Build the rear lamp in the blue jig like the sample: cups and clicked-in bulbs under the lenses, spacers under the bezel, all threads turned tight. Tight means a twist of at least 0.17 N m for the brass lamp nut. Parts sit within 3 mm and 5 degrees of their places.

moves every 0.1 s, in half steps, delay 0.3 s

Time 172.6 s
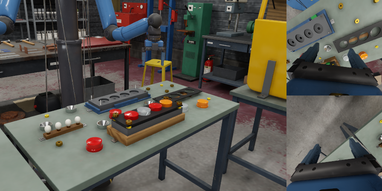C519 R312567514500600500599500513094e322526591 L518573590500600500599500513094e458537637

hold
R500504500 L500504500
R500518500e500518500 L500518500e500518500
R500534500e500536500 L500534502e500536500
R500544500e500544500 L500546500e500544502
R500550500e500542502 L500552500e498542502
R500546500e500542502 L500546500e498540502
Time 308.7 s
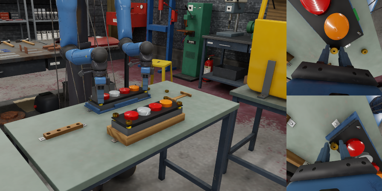C519 R452609542500600500468500595032e401560602 L509609594500600500497500600032e476559667

R500498500500392500500 L500500500500392500500
R500500500500392500485 L500498500498392500485
R500500500500392500500 L500498500498392500500
R500500500500406500500 L500500502500406500500
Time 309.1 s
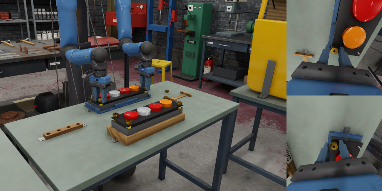C519 R452609543500600500408500540032e401560603 L509609594501600500424500565032e476559667

R500498500500484500500 L500500502500484500500
R500500500500566500500 L500500500500566500500
R500500500500602500500 L500500500500602500500
R500500500500608500493 L500500500500608500500
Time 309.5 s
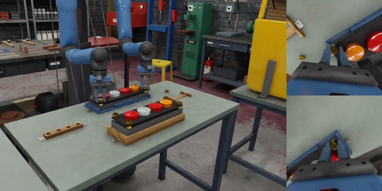C519 R452609543500600500407500463023e401560603 L509609594501600500400501491024e476559667

R500500500500608500500 L500500500502608500490
R500500500500610500500 L500500500502608500500
R498500500500610500500 L500500502500610500500
R498500500500608500500 L500500502500610500500
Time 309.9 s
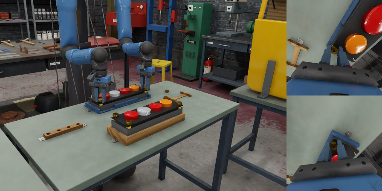C519 R452609543500600500404500527022e401560603 L509609594500600499415501553024e476559667

R498500500498608500500 L500500502500608498500
R498500500498608500500 L500500502500608498500
R498500500500610500500 L500500502500608500500
R498500500500610500500 L500500502502608500500
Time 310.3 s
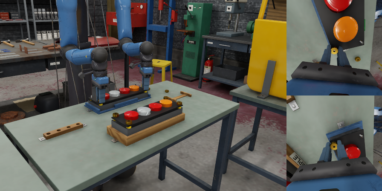C519 R452609542500600500455500589022e401560602 L509609594500600500483500599023e476559667

R498500500500608500500 L500500502502610498500
R498500500500608500500 L500500502500610498500
R498500500500608500500 L500500502502608498500
R500500502500608502500 L500500502502608498500
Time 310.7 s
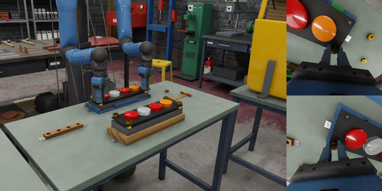C519 R452609542500600500537500593022e401560603 L509609594500600499561500579023e476559667

R500500502500610502500 L500500502502608498500
R500500502500610500500 L500500502502608498500
R500500502498608500500 L500500502500610500500
R500500502498608500504 L500500502500610500500
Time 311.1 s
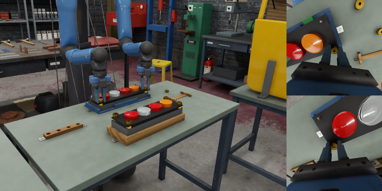C519 R452609542500600500593500536022e401560602 L509609594500600499600500507023e476559667

R500500502500608500500 L500500502500608498500
R500500500500608500500 L500500502500608498500
R500500500500610500500 L500500500500608500500
R500500500500610500500 L500500500500608500500
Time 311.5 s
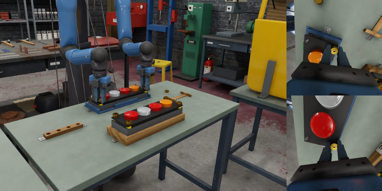C519 R452609542500600500589500454022e401560603 L509609594500600500572500430023e476559667

R500500500500608500500 L500500500500608498500
R500500500500608500510 L500500500500610498510
R500500500498608500500 L500500500502610500509
R500500500498600500500 L500500500502600500500
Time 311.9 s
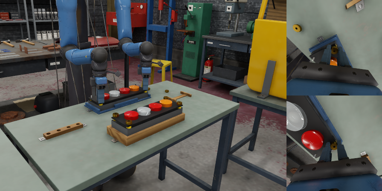C519 R452609542500600500535500406022e401560603 L509609594500600500508500400023e476559667

R500498500500562500500 L500500500500562500500
R500498500500522500500
hold
hold
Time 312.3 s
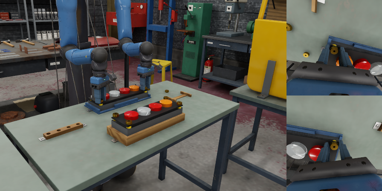C519 R452609543500600500456500410032e401560603 L509609594500600500431500427033e476559667

hold
hold
R500500500500454500500 L500500500500454500500
R500500500500408500500 L500500500500408500500
R500500500502392500500 L500498500500394500500
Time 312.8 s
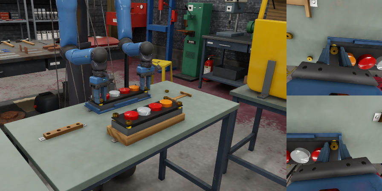C519 R452609542500600500440500420032e401560603 L509609594500600500419500441032e476559667

R500500500502392500500 L500498500500392500500
R500500500500392500500 L500500500500390500500
R500500502500392500500 L500500500500392500500
R500498502500392500500 L500500500498392500500
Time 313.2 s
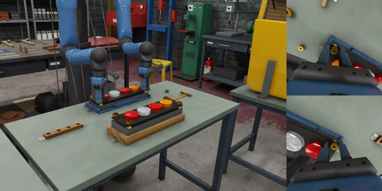C519 R452609542500600500491500400032e401560603 L509609594500600500463500407032e476559667

R500498500500390500500 L500500502498392500500
R500500500500390500500 L500500502500392500500
R500500500500392500500 L500498500500392500500
R500500500500392500500 L500498500500390500500
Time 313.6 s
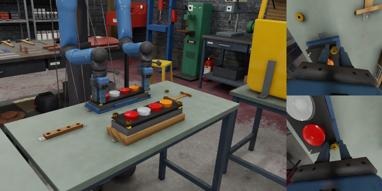C519 R452609543500600500568500427032e401560603 L509609594500600500544499410032e476559667

R500500500500392500500 L500500500500392502500
R500500500502392500500 L500500500500392502500
R500498500500392502500 L500500500500390500500
R500498500500392500500 L500500500500392500500
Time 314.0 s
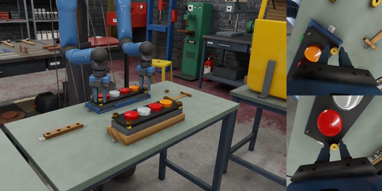C519 R452609543500600500600500502032e400560603 L509609594501600500596499473032e476559667

R500500500500392500500 L500500500498392500500
R500500500500392500500 L500500500498392500500
R498500500500390500500 L500500500500392500500
R498500500500392500500 L500498500500392500500
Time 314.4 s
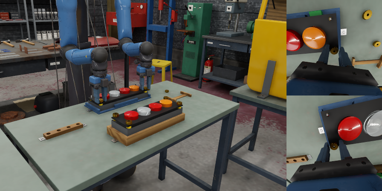C519 R452609543500600500566500575032e401560603 L509609594500600500585500553032e476559667

R500500500500392502500 L500498500500392500500
R502498500500390502500 L500500502500390502500
R500498500500392500500 L500500500498392502500
R500500500500392500500 L500500500498392500500
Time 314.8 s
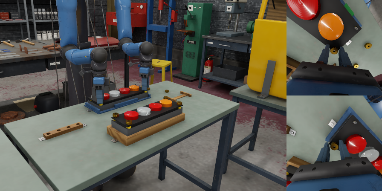C519 R452609542500600500499500600032e401560603 L509609594501600500528500596032e476559667

R500500502502392500500 L500500500500392500500
R500500500502392500500 L500500500500392500500
R500500500500392500485 L500498500500392500485
R500500500500392500500 L498498500500392500500
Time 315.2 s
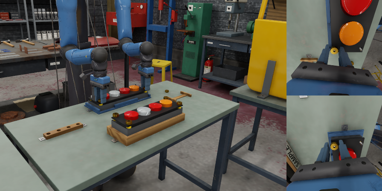C519 R452609542500600500418500558032e401560603 L509609594500600500439501579032e476559667

R498500500500406500500 L500500500500406500500
R498498500500484500500 L500500502500484500500
R500498502500568500500 L500500500500566500500
R500498500500602500500 L500500500500602500500
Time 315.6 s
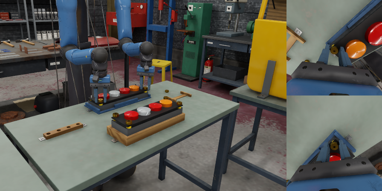C519 R452609542499600500402499479032e401560602 L509609594500600500400500508032e476559667

R500498500498608500500 L500500500500608500492
R500498500498608500490 L500500500500610500500
R500498500500608500500 L500500500500610500500
R500498500500610500500 L500500502500608500504
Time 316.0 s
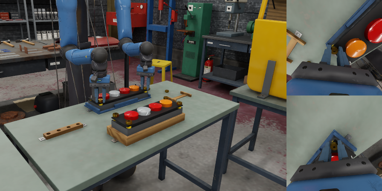C519 R452609542499600500400499506024e401560602 L509609594500600500406500534022e476559667

R500498500500608500500 L500500502500608500500
R500498500500608500500 L500500500500608500500
R500498500498608500500 L500500500500608500500
R500498500498608500500 L500500500500608498500
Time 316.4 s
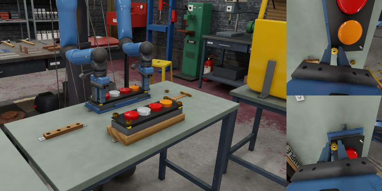C519 R452609542499600500438500578024e401560603 L509609594500600500463500593022e476559667

R500498500498610500500 L500500500500608498500
R500498500498610500500 L500500502500610500500
R500498500498608500500 L500500502502610500500
R500498500498608500500 L500500502502608498500
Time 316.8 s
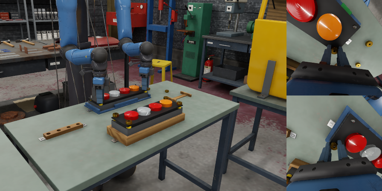C519 R452609543500600500516500599024e401560603 L509609594500600500544500590022e476559667

R500498500498608500500 L500500502500608498500
R500498500500608500500 L500500502500608500500
R500498500500608500500 L500500500500608498500
R500498500500610500500 L500500500500608498500
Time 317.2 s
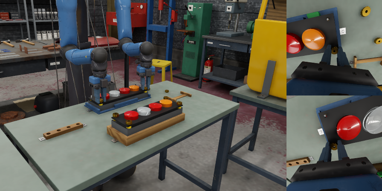C519 R452610543500600500584500554024e401560603 L509609594500600500596500527022e476559667

R500498500500608500500 L500500500500608498500
R500498500500608502500 L500500502500610498500
R500498500500610502500 L500500502500610498500
R498498500500608500500 L500500500500608500500
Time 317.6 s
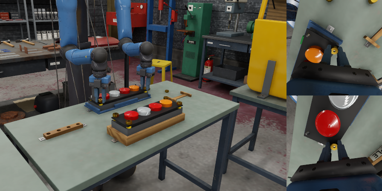C519 R452610543500600500597500474024e401560603 L509609594500600500585500447022e476559667

R498498500500608500500 L500500500500608500500
R500498500500610502500 L500500502500608498500
R500498500500608502510 L502500502500608498510
R498498500498608500508 L500500500502608498500
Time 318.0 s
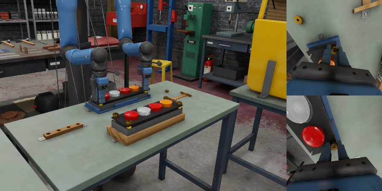C519 R452610542500600500546500411024e401560603 L509609594500600500518499402022e476559667

R498498500498602500500 L500500500502600498500
R500498500500562500500 L500498500500562500500
R500498500500520500500 L500498500500522500500
hold
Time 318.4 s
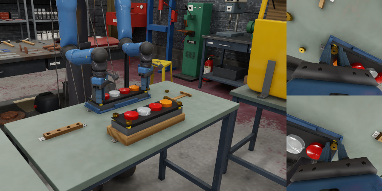C519 R452610542500600500464500407024e401560603 L509609594501600500439500421031e476559667

L500500500
hold
hold
R500500502500454500500 L500500500500454500500
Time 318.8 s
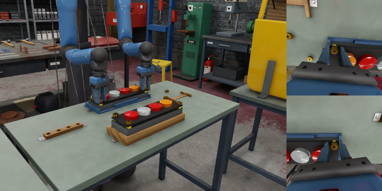C519 R452609542500600500440500420032e401560603 L509609594501600500419501441032e476559667

R500500500500410500500 L500500500498408500500
R500500500500396500500 L500498500498396500500
R500500500500394500500 L500498502500396502500
R500500500500394500500 L500500500500394502500
R500498500500394500500 L500500500500392500500
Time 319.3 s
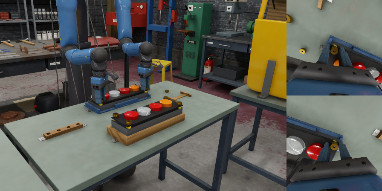C519 R452609542500600500470500404032e401560603 L509609594501600500444500417032e476559667

R500498500500394500500 L500500500500394500500
R500500500500394500500 L500500500500394500500
R500500500500394500500 L500500500500394500500
R500500500500394502500 L500498500500394500500
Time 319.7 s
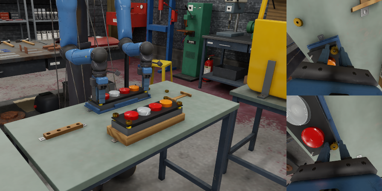C519 R452609542500600500558500419032e401560603 L509609594500600500532500405032e476559667

R500500500500394502500 L500498500500394500500
R500500500502394500500 L500500500500394500500
R500498500502394500500 L500500500498394500500
R500498500500394500500 L500500500498394500500
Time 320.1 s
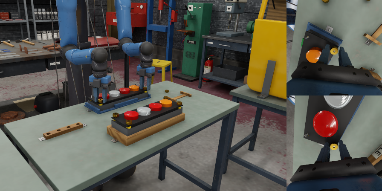C519 R452610542499600499599500487032e401560603 L509609594500600500591500459032e476559667

R500500502500394500500 L500500502500394500500
R500500502500394500500 L500498502500394502500
R500500500500394500500 L500498500500394502500
R500500500500394500500 L500500500500394500500
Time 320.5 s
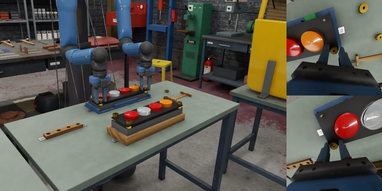C519 R452609542500600500577500563032e401560603 L509609594501600500592499539032e476559667

R500500500500394500500 L500500500500394500500
R498498500500394500500 L498500500498394500500
R498498500500394500500 L500500500498394500500
R500500500500394502500 L500500500500394500500
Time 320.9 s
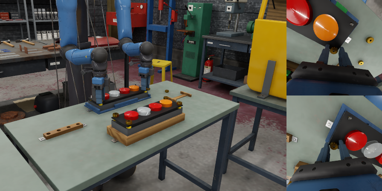C519 R452610543500600500507500600032e401560603 L509609594500600500535500594032e476559667

R500500500500394502500 L500500500500394500500
R500500500500394500500 L500500500500394500500
R500500500502394500500 L500498500500394500500
R500500500502394500485 L500498500498394500485
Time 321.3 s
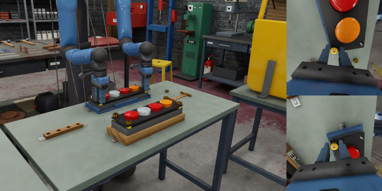C519 R452609542499600500432500573032e401560603 L509609594501600500456500590032e476559667

R500498500500394500500 L500500500498394500500
R500498502500408500500 L500500502500408500500
R500500502500484500500 L500500500500484500500
R500500500500564500500 L500498500500564500500
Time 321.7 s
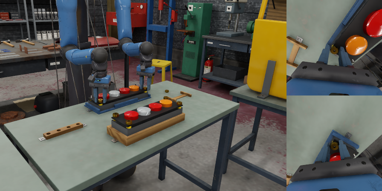C519 R452610542499600500400499500032e401560602 L509609594501600500404501529032e476559667

R500500500500600500500 L500498500500600500500
R500500500500606500500 L500498500500606500500
R500500500498606500500 L500498500500606500490
R500500500498606500500 L498498500500608500500
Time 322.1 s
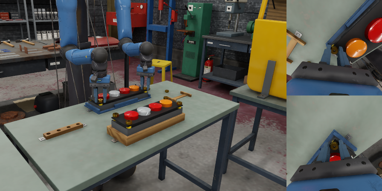C519 R452609542499600500400499507032e401560603 L509609594501600500406501535024e476559667

R500500500500606500500 L498498500500608500500
R500498500500606500493 L498498500500606500500
R500498500500606500500 L500498500500606498500
R500498500498606500500 L500498500500606498500
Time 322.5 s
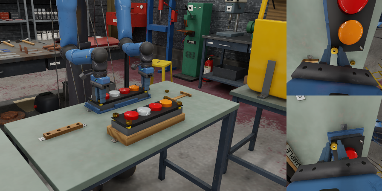C519 R452610542499600500437500577022e401560603 L509609594500600499462501592024e476559667

R500498500498606500504 L500498502502606498500
R500498500500606500500 L500498502502606498500
R500500500500606500500 L500498502502606500500
R498498500498606500500 L500498502502606500500
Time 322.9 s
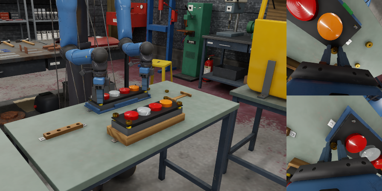C519 R452610542499600500513500599022e401560603 L509609594500600499541501591024e476559667

R498498502498606500500 L500498502500606498500
R498498502498606500500 L500498502500606498500
R500498500500606500500 L500498502502606498500
R500500500500606502500 L502498502502604498500
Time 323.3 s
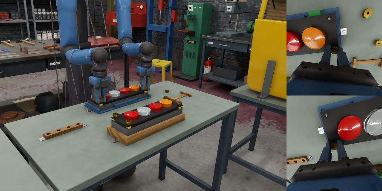C519 R452610542500600500581500558022e401560603 L509609594500600499595500532024e476559667

R500498500500606502500 L502498502500606498500
R500498502498606500500 L502498502500606498500
R500498502498606500500 L502498502500606498500
R500498500500606500500 L502498502500606498500
